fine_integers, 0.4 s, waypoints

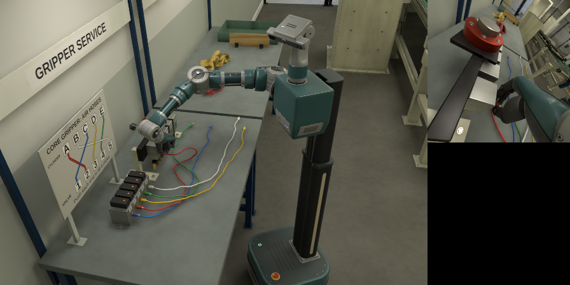R 588 -207 117, 3 -4 -100, -70 -72 1, 7, tips 14 36 124, 25 57 126, 7 58 126, -10 43 56, -22 42 51. Base. Camera 726 1212 1164, -21 -79 -58, -96 28 -4
58834,-20659,11692,28894,-11686,673,709,1416,3552,12419,2492,5714,12593,650,5809,12571,-970,4329,5568,-2189,4161,5118,0,0,0

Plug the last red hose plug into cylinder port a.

60448,-21098,11930,28751,-11856,1396,0,1774,6443,11205,2066,4099,11939,552,4293,11825,-980,4354,5552,-2124,4078,5189,-32,3,-4
